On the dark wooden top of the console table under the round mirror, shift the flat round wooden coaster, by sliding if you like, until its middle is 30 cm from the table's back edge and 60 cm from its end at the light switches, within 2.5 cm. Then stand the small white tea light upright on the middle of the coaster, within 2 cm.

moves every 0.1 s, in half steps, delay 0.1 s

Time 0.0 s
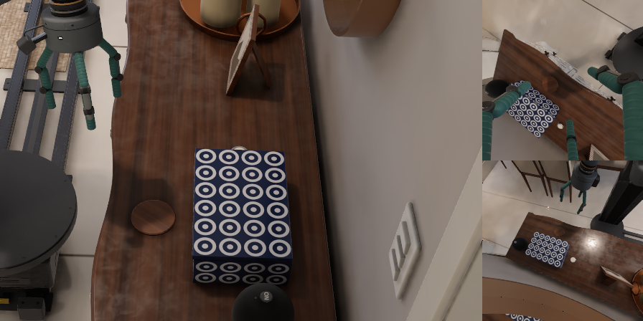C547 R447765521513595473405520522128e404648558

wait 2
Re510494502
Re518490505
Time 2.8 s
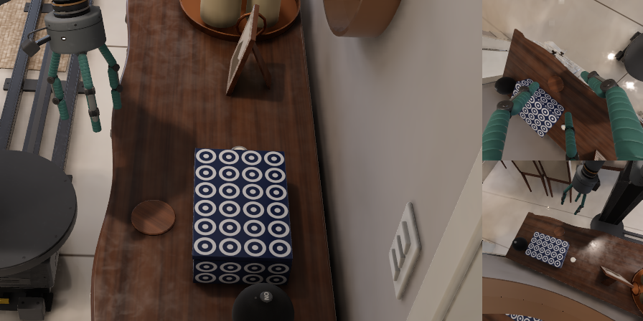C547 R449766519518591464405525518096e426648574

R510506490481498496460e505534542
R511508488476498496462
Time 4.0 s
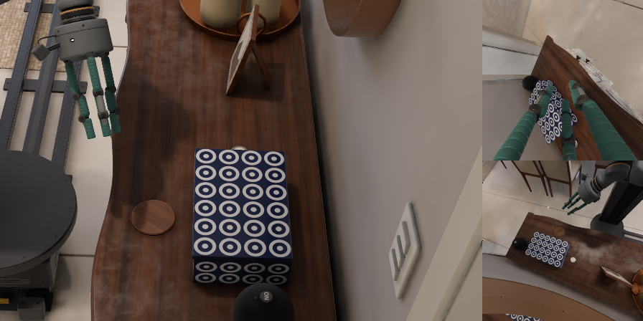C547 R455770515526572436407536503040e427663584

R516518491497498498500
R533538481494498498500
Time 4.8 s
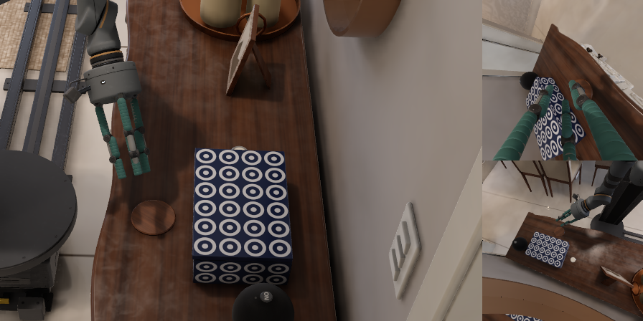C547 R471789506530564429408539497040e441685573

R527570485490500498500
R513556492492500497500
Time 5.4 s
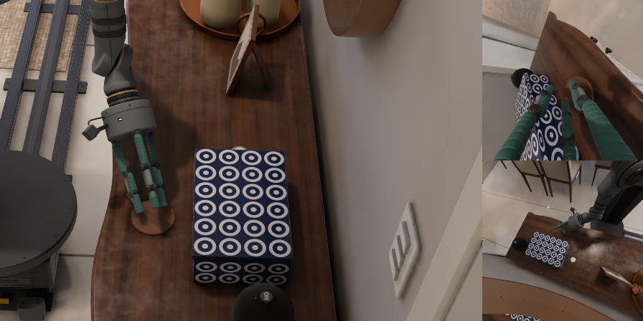C547 R478807502532557424409541492040e447708570

hold
hold
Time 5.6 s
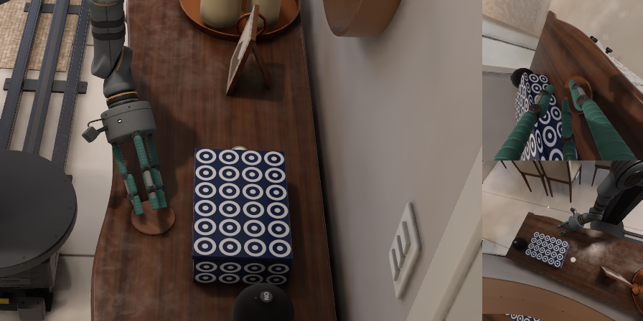C547 R478807502532557424409541492040e447708569

R502506501
R504518501
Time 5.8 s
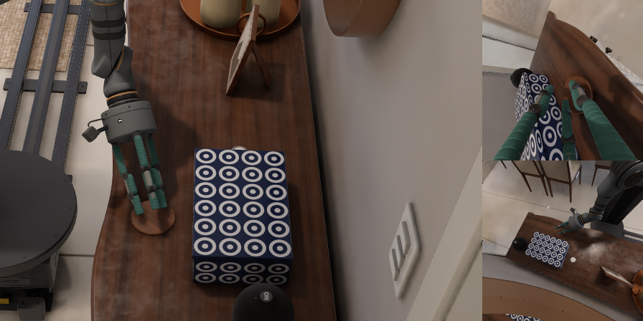C547 R478807502532557424409541492040e447708570

R504522501
R503520500
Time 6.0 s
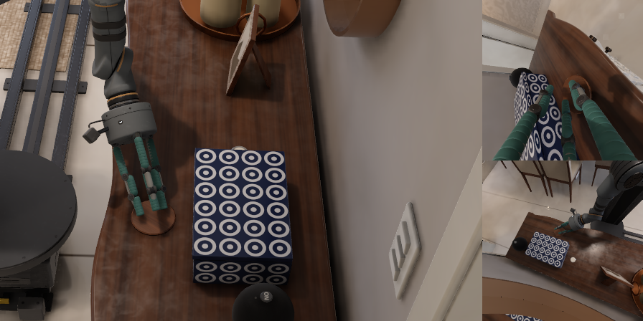C547 R478809502532557424409541492040e447710569

R502510501
R497508508
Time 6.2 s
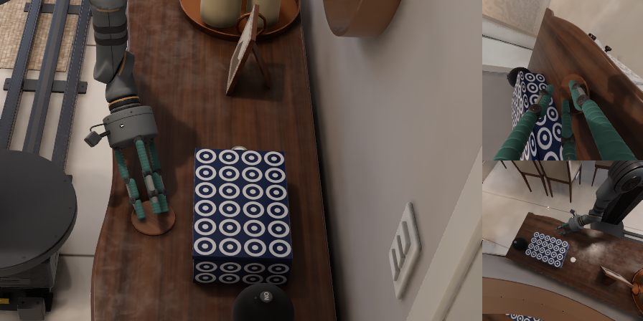C547 R479811501532557424409541492040e448712569

R495506521
R491506540
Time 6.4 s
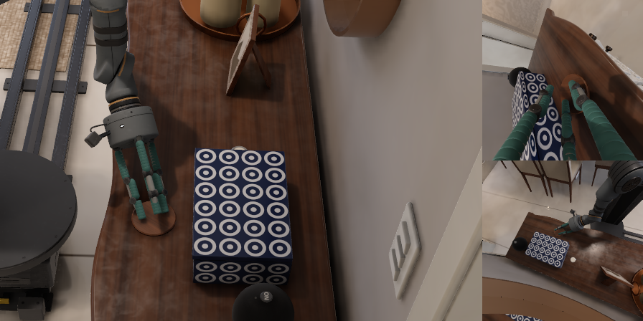C547 R479811502533556424409542492040e448712569

R492506560
R494506579
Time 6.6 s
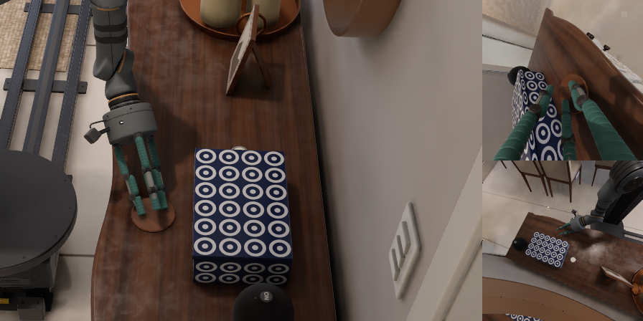C547 R478811507533556424409542492040e448711574

R497506588
R499506592
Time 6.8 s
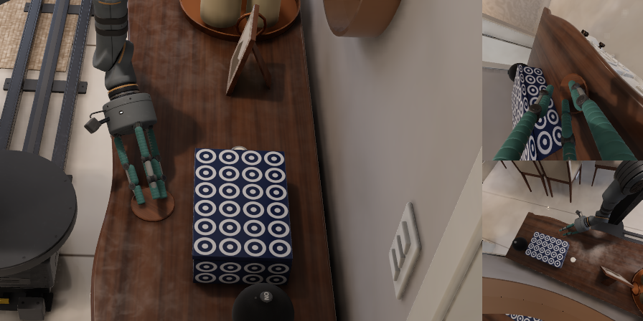C547 R478811513533556424410542492040e449711576

R505506591
R510504590
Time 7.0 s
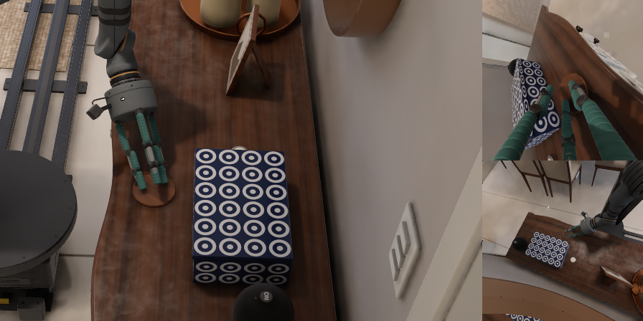C547 R478811526533556424410542492040e452711586

R516504589
R522504588
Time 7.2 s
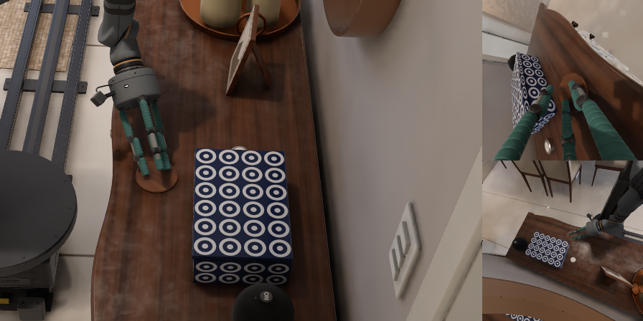C547 R479811533533556424410542492040e454711590

R527504587500500503500
R533504586
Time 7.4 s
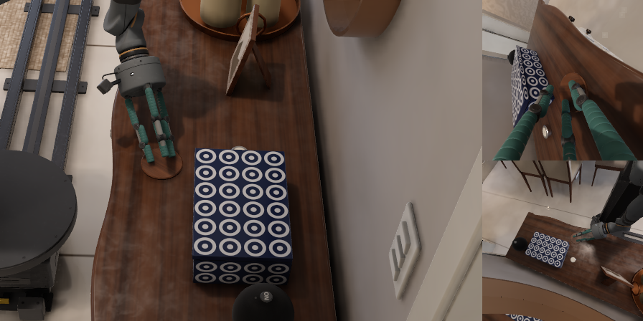C547 R481811542533556424410542492040e457711599

R533504579
R529504564
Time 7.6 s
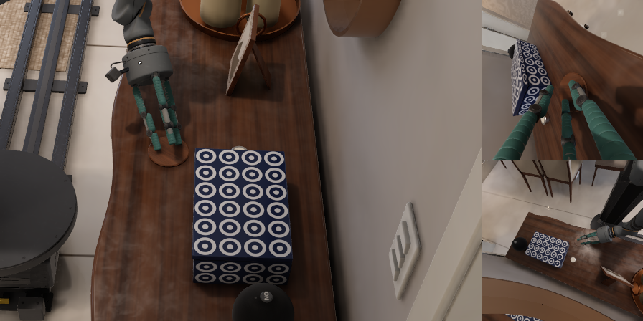C547 R485811551532556424409541492040e460711608

R522504545
R517504531
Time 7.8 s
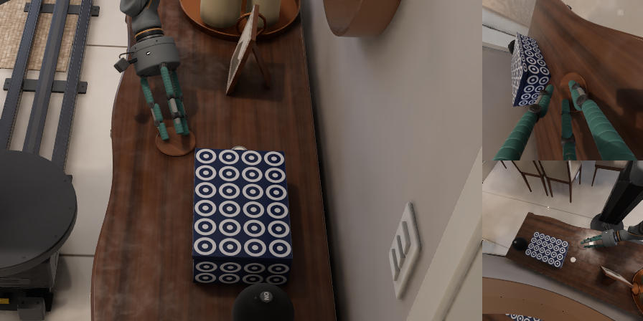C547 R489811560532556424409541492040e463711618

R511504520
hold
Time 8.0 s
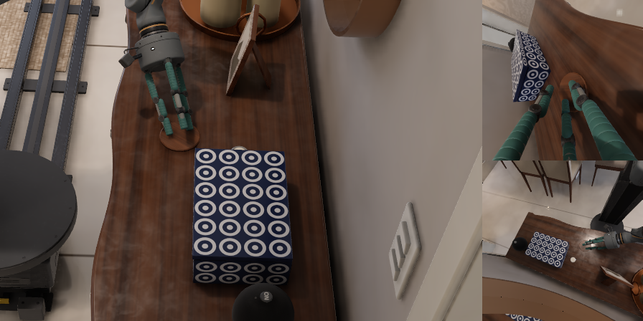C547 R490811562532556424409541492040e464711619

R502504504
hold
